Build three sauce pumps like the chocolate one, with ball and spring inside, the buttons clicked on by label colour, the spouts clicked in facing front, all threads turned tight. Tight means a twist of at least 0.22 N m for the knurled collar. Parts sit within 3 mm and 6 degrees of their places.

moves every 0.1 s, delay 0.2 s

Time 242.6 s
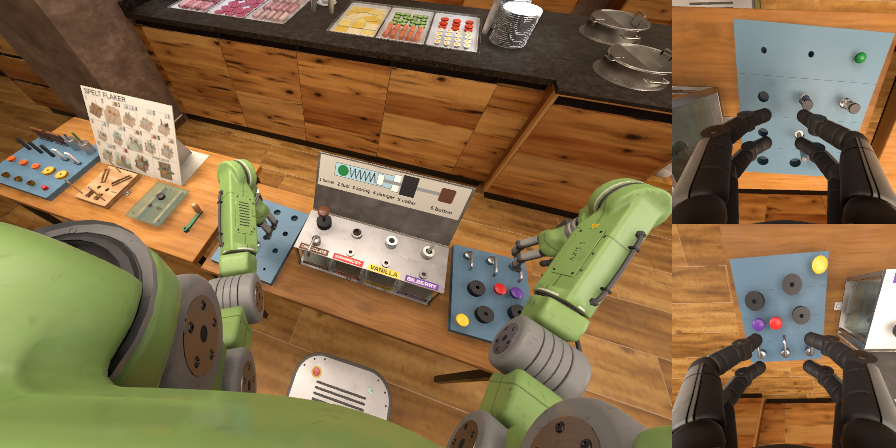C556 R623649317500600500405500532046t518469647i518531646m482531646r482469646e576610260 L435682364501600499405501532027t518522647i518478647m482478646r482521646e450623289

L492505503
L497501500
hold
hold
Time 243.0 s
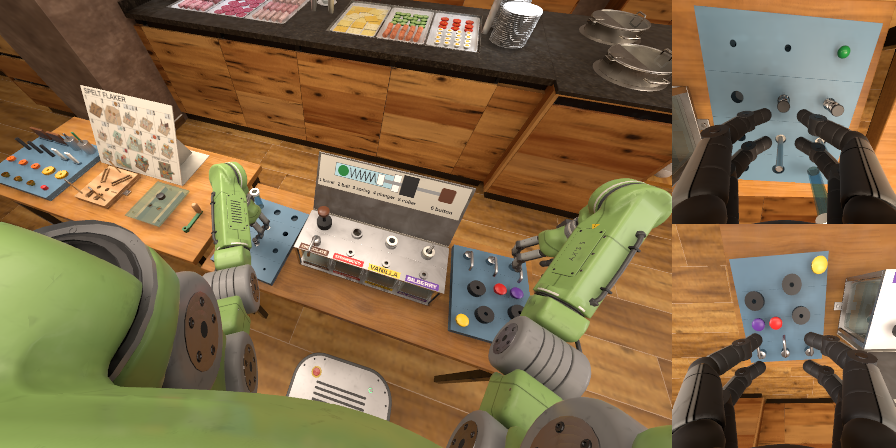C556 R623649317500600500405500532046t518469647i518531646m482531646r482469646e576610260 L430685366500600500405500532027t518522647i518478647m482478646r482521646e448624291

hold
hold
hold
L501500499
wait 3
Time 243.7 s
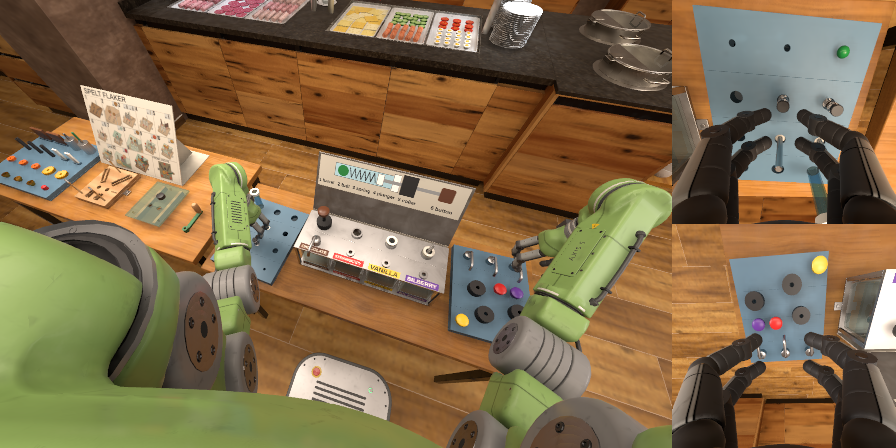C556 R623649317500600500405500532046t518469647i518531646m482531646r482469646e576610260 L430685366500600500405500532027t518522647i518478647m482478646r482521646e448624291

L500507499
L500514499
L500517500
L500516499
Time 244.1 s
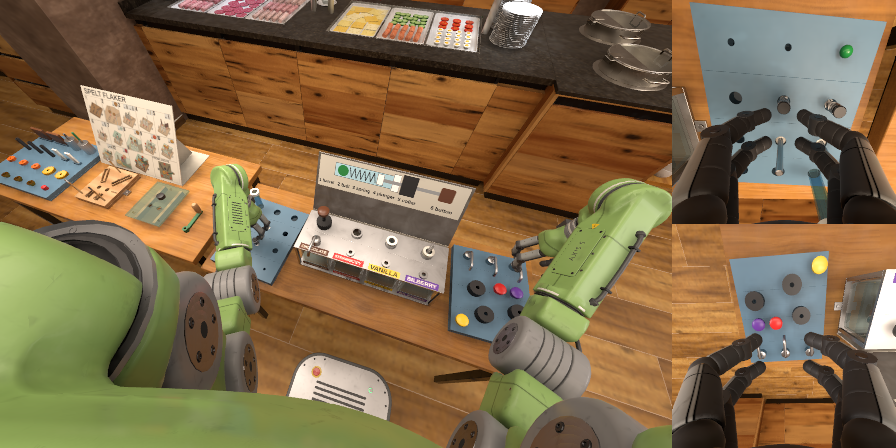C556 R623649317500600500405500532046t518469647i518531646m482531646r482469646e576610260 L430688366500600500405500532027t518522647i518478647m482478646r482521646e448625291

L500511499
L500505499
L500502499
hold
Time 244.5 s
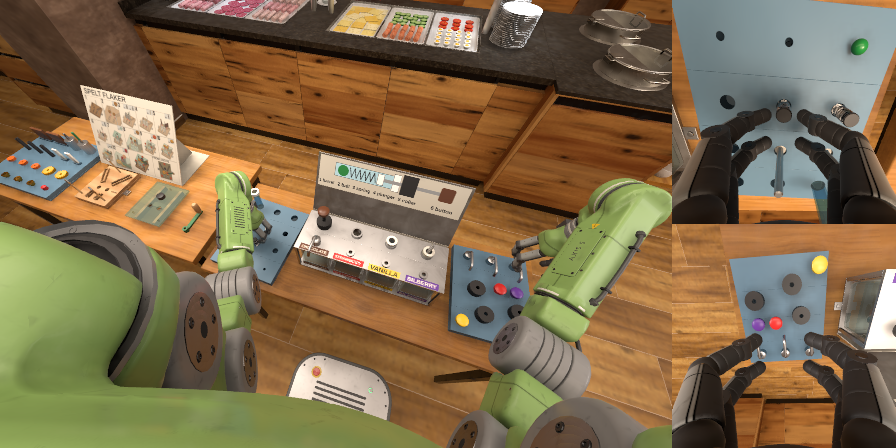C556 R623649317500600500405500532046t518469647i518531646m482531646r482469646e576610260 L430694366500600500405500532027t518522647i518478647m482478646r482521646e448626291

hold
L499499498t500497500i500503500m500502500r500498500
Lt500495500i500506500m500508500r500496500
Lt500495500m500510500r500496500
Lt500495500i500506500m500504500r500496500
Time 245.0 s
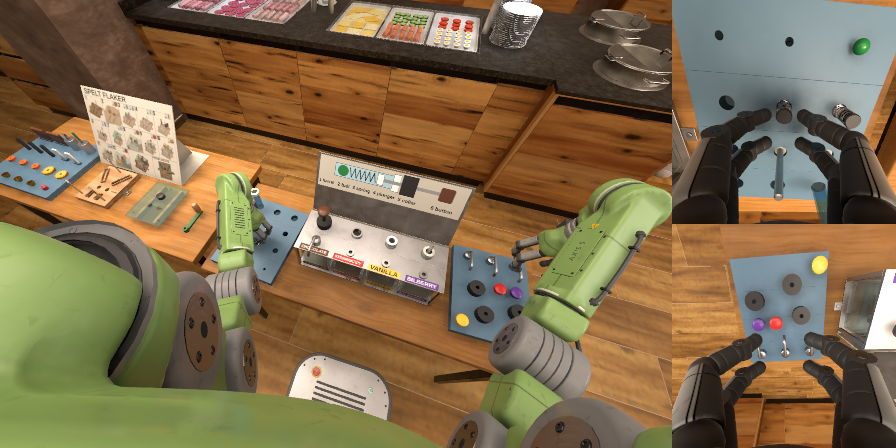C556 R623649317500600500405500532046t518469647i518531646m482531646r482469646e576610260 L430694366500600500405500532025t518520647i518479647m482479646r482521646e448627291

Lt500495500i500506500m500504500r500496500
Lr500496500
Lt500500499i500501499r500496500
Lt500495498i500508497m500505498r500495498
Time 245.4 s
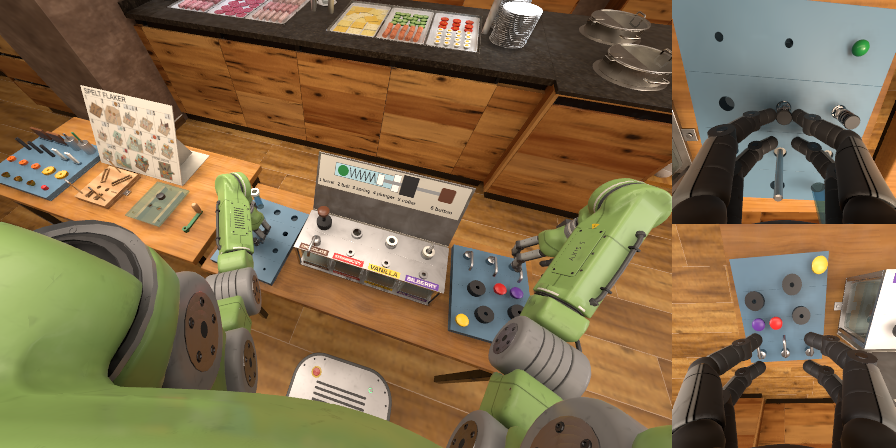C556 R623649317500600500405500532046t518469647i518531646m482531646r482469646e576610260 L430694366500600500405500532015t518515647i518484648m482486646r482516646e448627291

Lt500490496i500514494m500510496r500490496
L499498499t500487495i500519492m500514493r500487494
L500489499m500511495
L502478499t500488495i500519492m500508496
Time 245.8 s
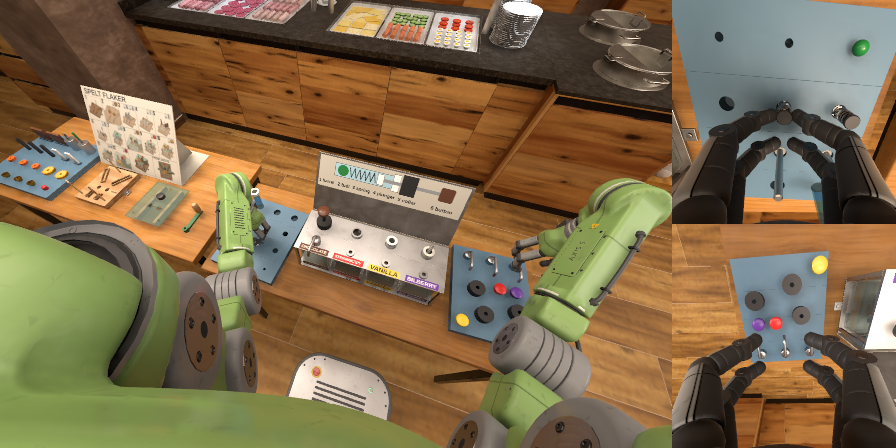C556 R623649317500600500405500532046t518469647i518531646m482531646r482469646e576610260 L430694366500600500405500532013t518514646i518485647m482493644r482508644e448627291

L513470496
L526466492
L537461490
L544457489
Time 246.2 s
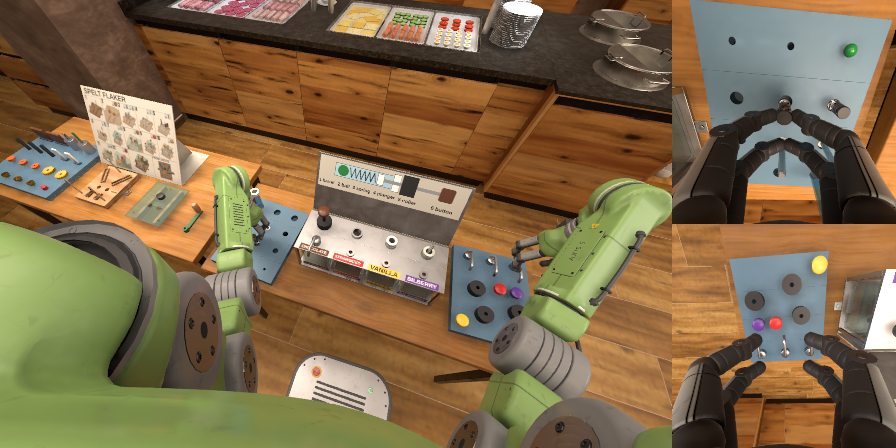C556 R623649317500600500405500532046t518469647i518531646m482531646r482469646e576610260 L434684365500600500405500532012t518514646i518486647m482495643r482507643e450624288

L546455489
L546455489
L547457489
L549459489
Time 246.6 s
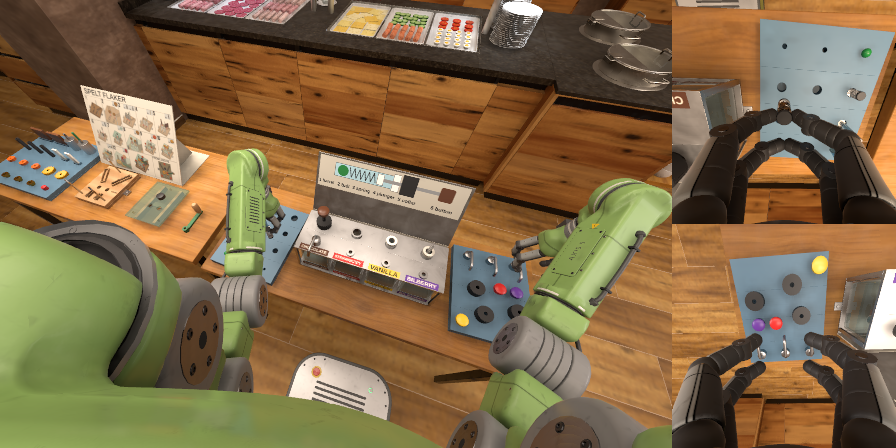C556 R623649317500600500405500532046t518469647i518531646m482531646r482469646e576610261 L452665361499600501405499532012t518514646i518486647m482495643r482507643e455618285

L554467491
L559476494
L562487496e519488510
L563495498e521490512
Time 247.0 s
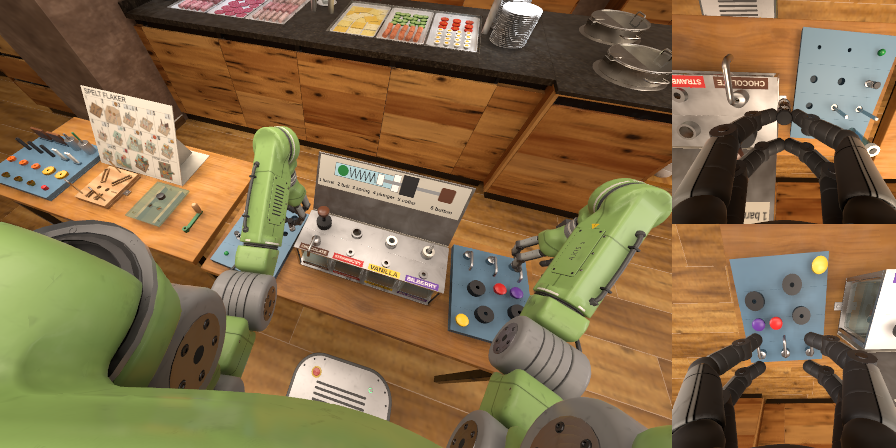C556 R623649317500600500405500532046t518469647i518531646m482531646r482469646e576610261 L475649357499600501405499532012t518514646i518486647m482495643r482507643e462611286

L564501499e524492513
L564505499e526496514
L564507500
L563509500
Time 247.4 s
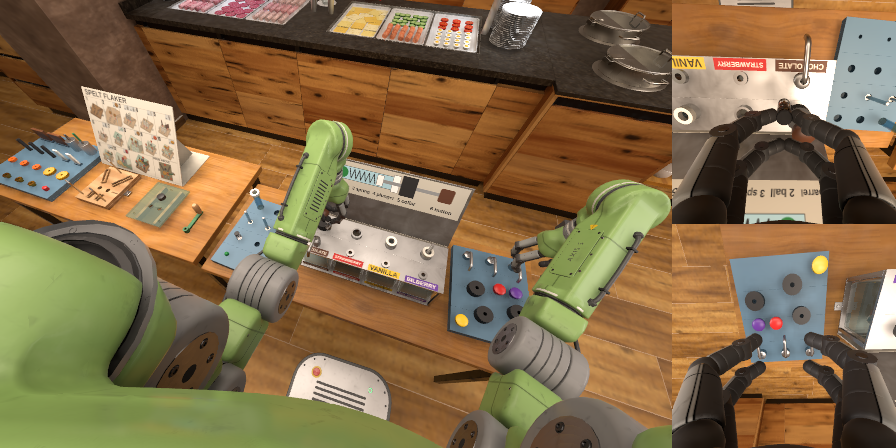C556 R623650317500600500405500532046t518469647i518531646m482531646r482469646e575611260 L503649356499600500405499532012t518514646i518486647m482495643r482507643e472608291

L563509500
L561509499
L550508499
L537506499
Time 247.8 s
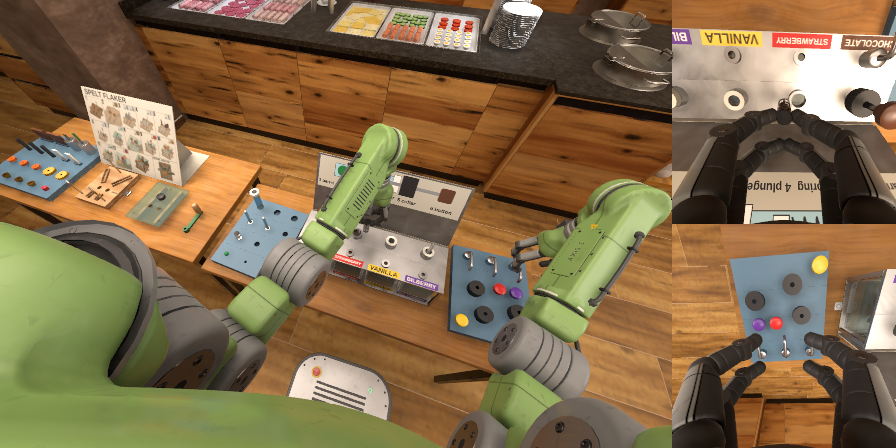C556 R623649317500600500405500532046t518469647i518531646m482531646r482469646e575610260 L530652357498600499405499532012t518514646i518486647m482495643r482507643e487608298

L522503500
L510501500
L502500499
L500499499
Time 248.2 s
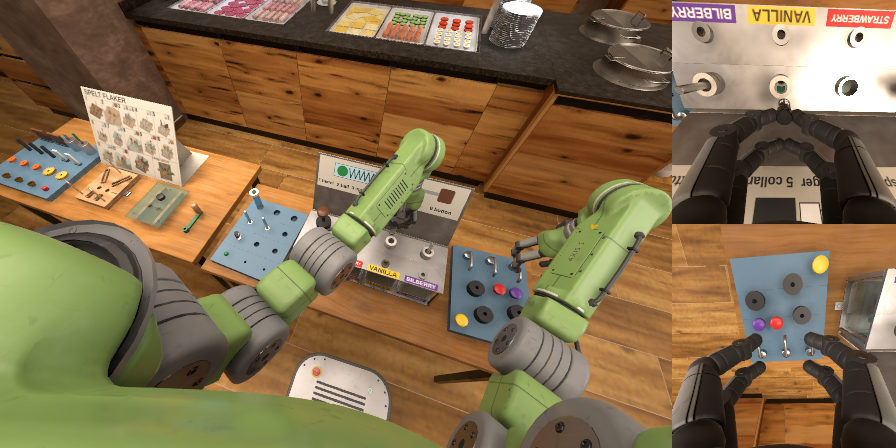C556 R623649316500600500405500532046t518469647i518531646m482531646r482469646e575610260 L545655357499600500405499532012t518514646i518486647m482495643r482507643e494607301

hold
hold
hold
hold
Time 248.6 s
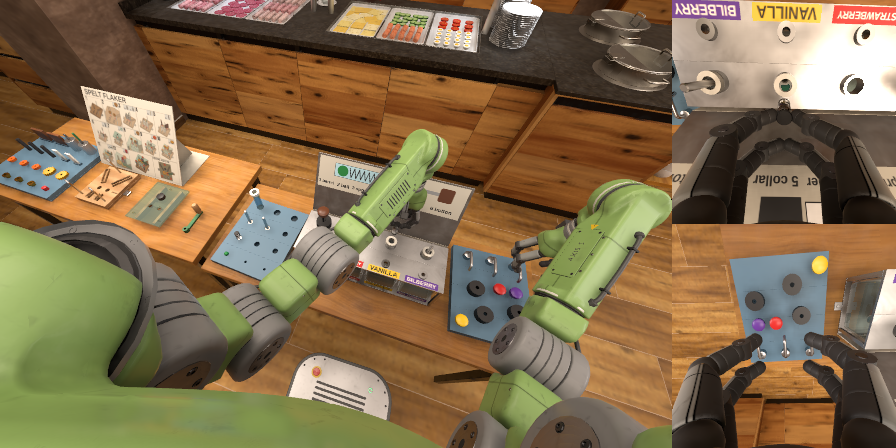C556 R623649317500600500405500532046t518469647i518531646m482531646r482469646e575610260 L546655356500600500405500532012t518514646i518486647m482495643r482507643e494607301

L497499499
hold
hold
hold
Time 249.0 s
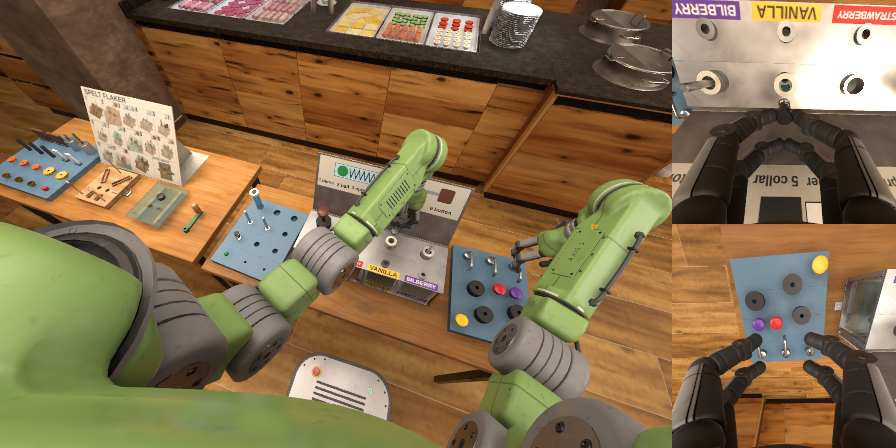C556 R623649316500600500405500532046t518469647i518531646m482531646r482469646e575610260 L545655356500600500405500532012t518514646i518486647m482495643r482507643e494607301

L492501496498500492500
L487502491495500485500
L484503488494500483500
L486503489494500484500
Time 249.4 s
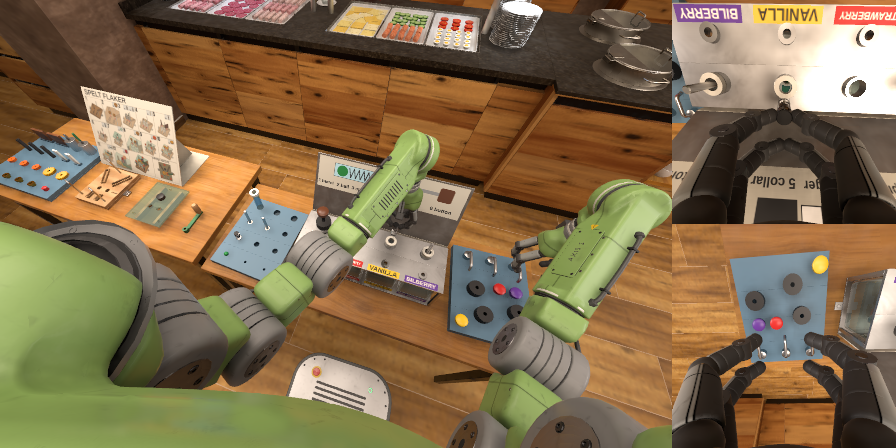C556 R623650316500600500405500532046t518469647i518531646m482531646r482469646e575610260 L543655355511599497406511532012t518514646i518486647m482495643r482507643e488611299

L492504493496500490500
L497504498
L498504500
L498502500500500501500
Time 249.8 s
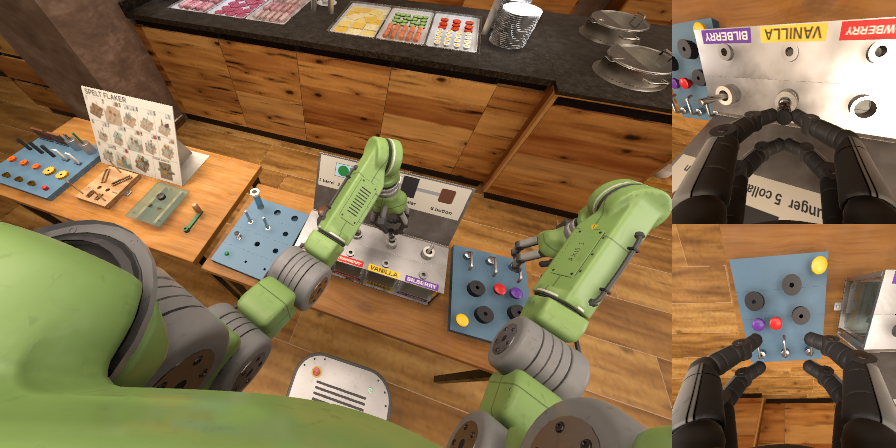C556 R623649317500600500405500532046t518469647i518531646m482531646r482469646e576610260 L541657352526596491409527531012t518514646i518486647m482495643r482507643e482617296

L501500499502500507500
L505499497505500514500
L507499496506500517500
L508501496506500516500
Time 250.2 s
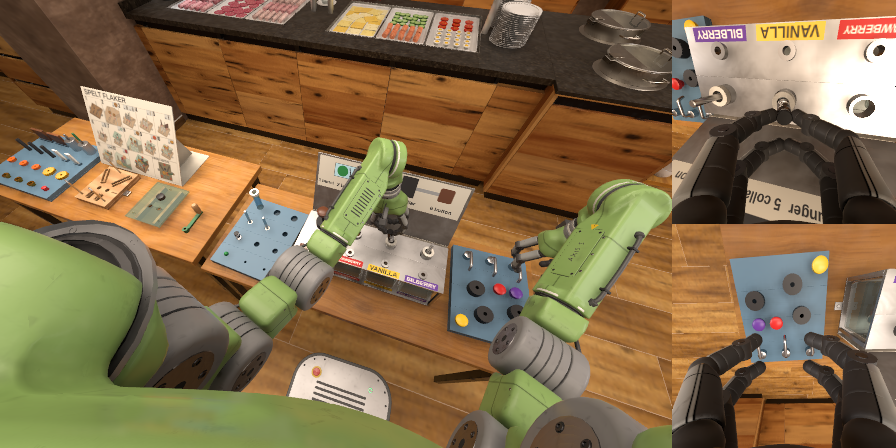C556 R623649316500600500405500532046t518469647i518531646m482531646r482469646e575610260 L541658352515599494407516532012t518514646i518486647m482495643r482507643e485615296

L505506497504501510500
L501511499
L498513499
L498511499e499503499
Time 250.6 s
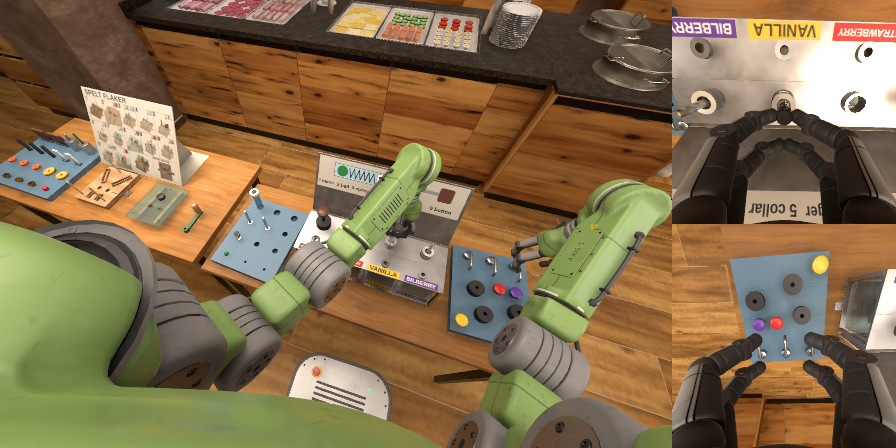C556 R623649317500600500405500532046t518469647i518531646m482531646r482469646e575610260 L543661351499600500406500533012t518514646i518486647m482495643r482507643e490613296

L498509499e499501500
L499505499
hold
hold
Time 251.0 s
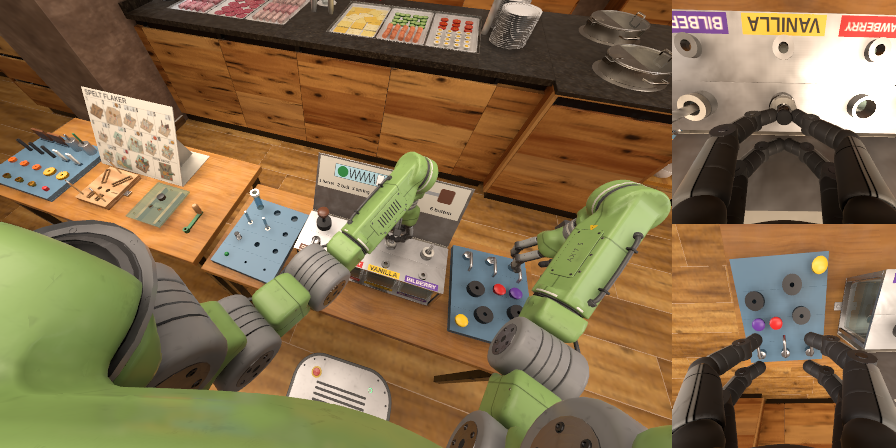C556 R623650317500600500405500532046t518469647i518531646m482531646r482469646e575611260 L543665351500600500406500533012t518514646i518486647m482495643r482507643e490614296

hold
hold
hold
L499499500500499500500t500493498i500509497m500504499r500496499
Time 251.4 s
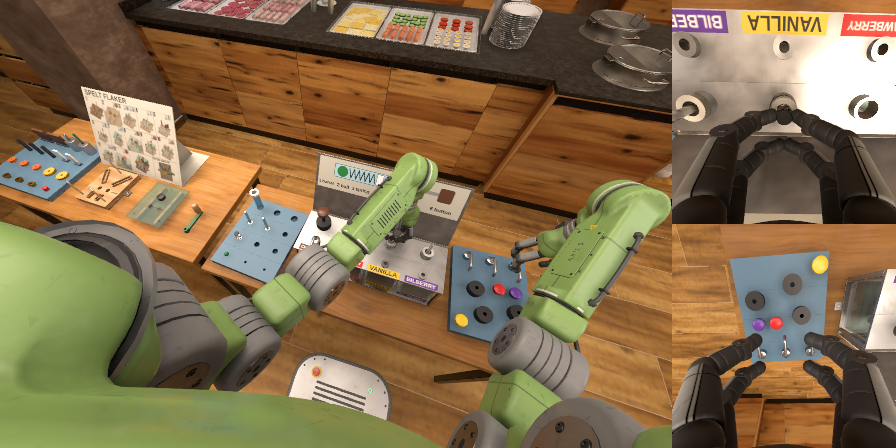C556 R623650317500600500405500532046t518469647i518531646m482531646r482469646e575611260 L543665351500600500406500533012t518514646i518486647m482495643r482507643e490614295

Lt500501500i500501500m500501500r500499500
Li500499500m500499500r500501500
L498499499t500501500i500499500m500498500r500502500
Lt500502500i500498500m500498500r500502500
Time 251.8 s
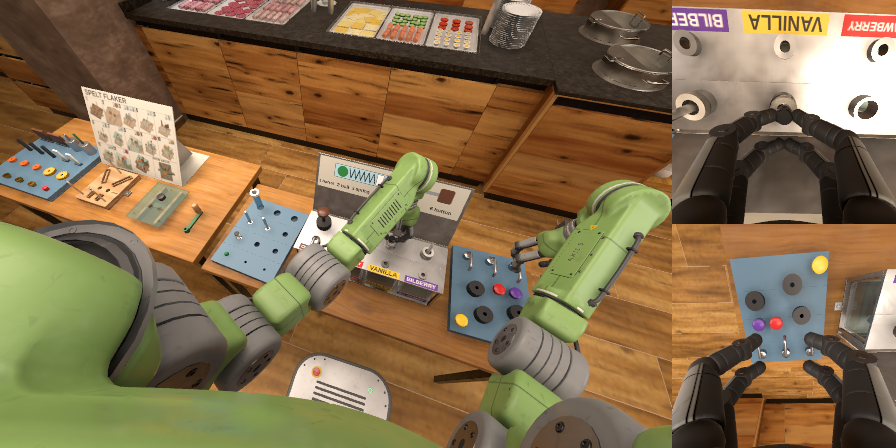C556 R623650317500600500405500532046t518469647i518531646m482531646r482469646e575611260 L543665351500600500405500532015t518516647i518484647m482494644r482508644e490614296

Lt500503500i500498500m500497500r500503500
Lt500505499i500495499m500491501r500508501
L498498499m500490502r500509502
L494490501m500490502r500508502
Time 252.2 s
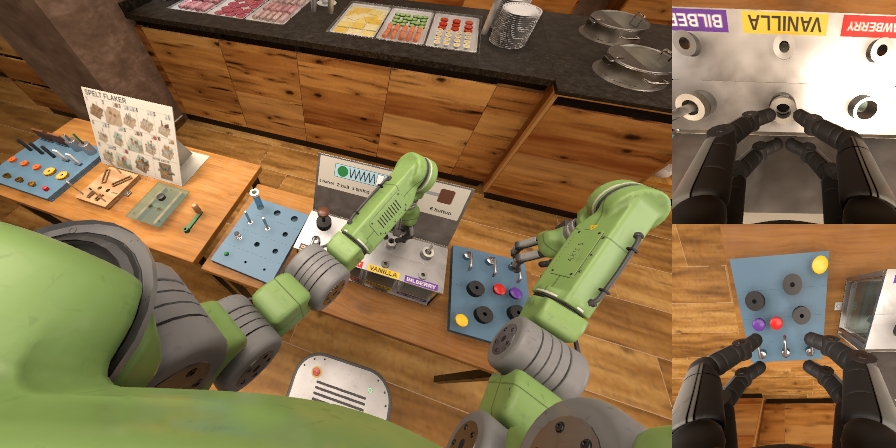C556 R623650317500600500405500532046t518469647i518531646m482531646r482469646e575611260 L543665351500600500405500532021t518519647i518482647m482490644r482511644e490614296

L486480503i500499500r500506502
L472472508m500496501
L458467513t500500501
L448469516
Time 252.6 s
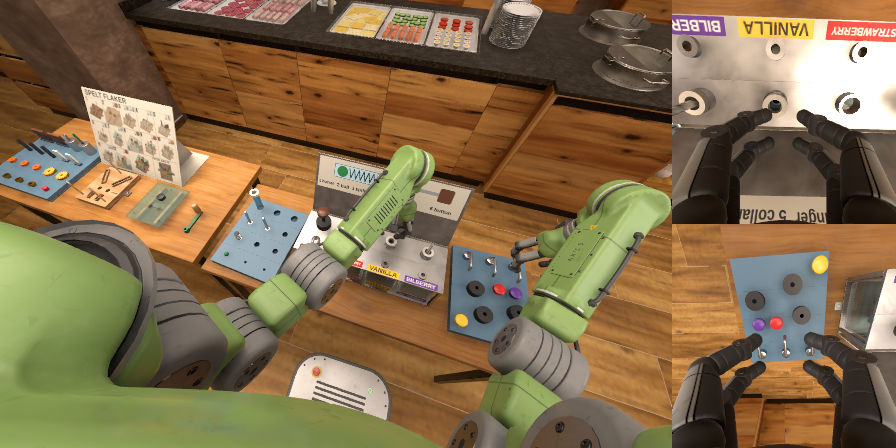C556 R623650317500600500405500532046t518469647i518531646m482531646r482469646e575611260 L536658353500600500405500532026t518521646i518479646m482481646r482520646e487612296

L443476517r500501500
L439487519
L438495520
L438499521
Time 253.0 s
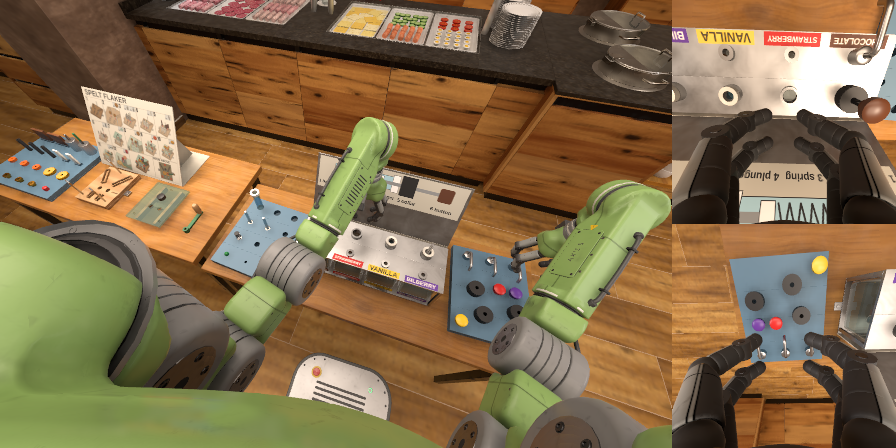C556 R623650317500600500405500532046t518469647i518531646m482531646r482469646e575611260 L513648361501600500405501532026t518521647i518479646m482480646r482521646e476607296

Re500501501 L438500520e478494505
L438502520
L439506519
L441516517
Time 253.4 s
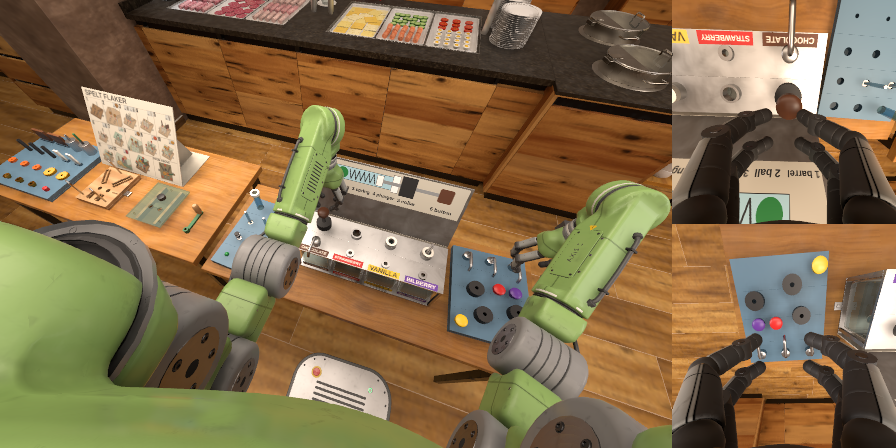C556 R623650317500600500405500532046t518469647i518531646m482531646r482469646e575611260 L486649370501600500405501532026t518521647i518479646m482480646r482521646e466606298

L444526514
L448533513
L450536512
L450537511
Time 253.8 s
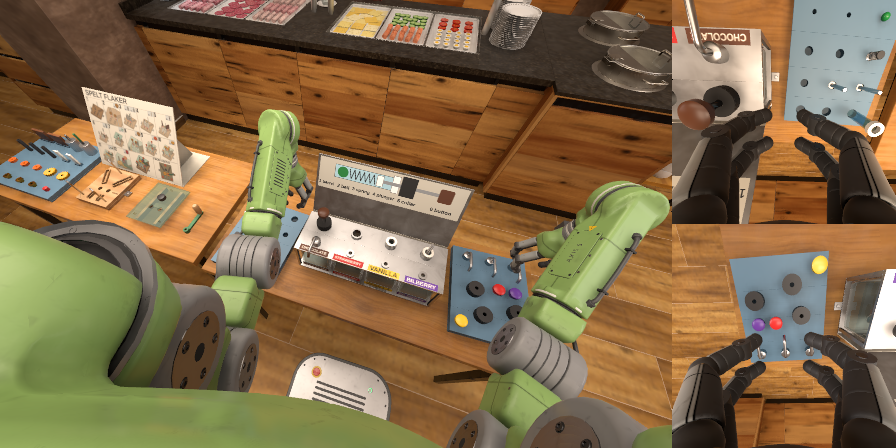C556 R623650317500600500405500532046t518469647i518531646m482531646r482469646e576611260 L462659377501600499405501532026t518521647i518479646m482480646r482521646e458611302

L451536511
L460530509
L471523506
L483513503
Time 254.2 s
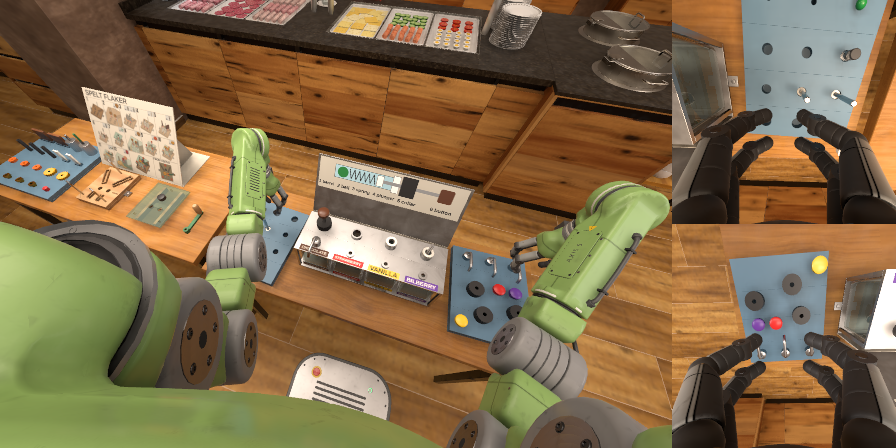C556 R623650316500600500405500532046t518469647i518531646m482531646r482469646e576611260 L442674382501600499405501532026t518521647i518479646m482480646r482521646e450615306

L492506501
L497501500
hold
hold
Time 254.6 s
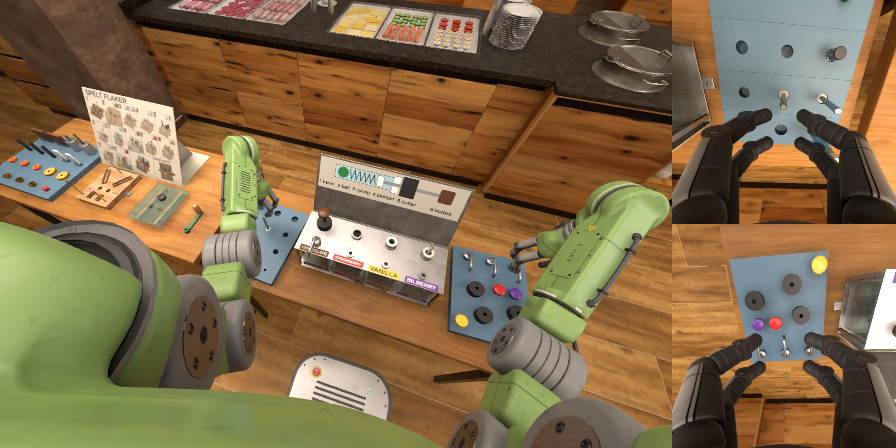C556 R623650316500600500405500532046t518469647i518531646m482531646r482469646e576611260 L437678383500600499405500532026t518521647i518479646m482480646r482521646e448616307

hold
L500500499
L500501499e500507500
L501507499e500509500
L501513499e501506500
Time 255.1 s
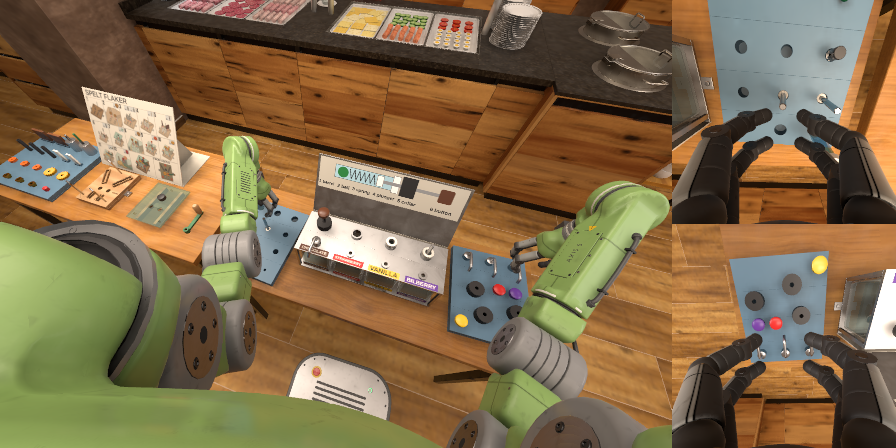C556 R623650317500600500405500532046t518469647i518531646m482531646r482469646e576611260 L437678384500600500405500532026t518521647i518479646m482480646r482521646e448616307

L501516499
L500516499
L500511499
L500506498
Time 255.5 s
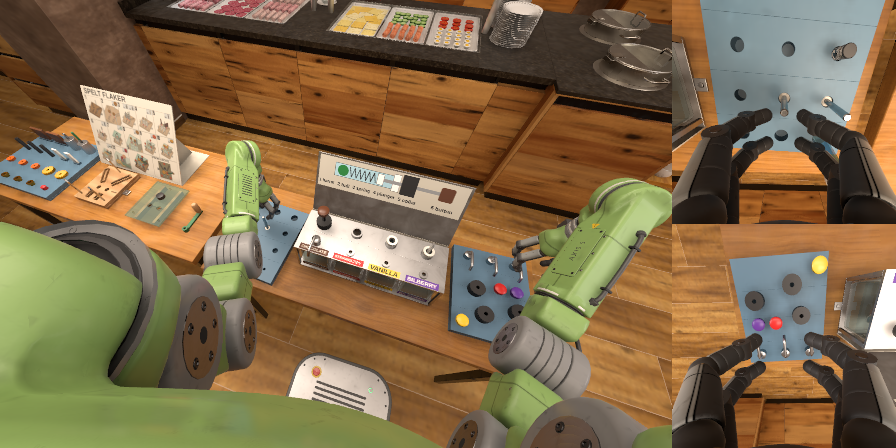C556 R623649316500600500405500532046t518469647i518531646m482531646r482469646e576610260 L437684384500600500405500532026t518521647i518479646m482480646r482521646e448618307

hold
L500500499
hold
hold
hold
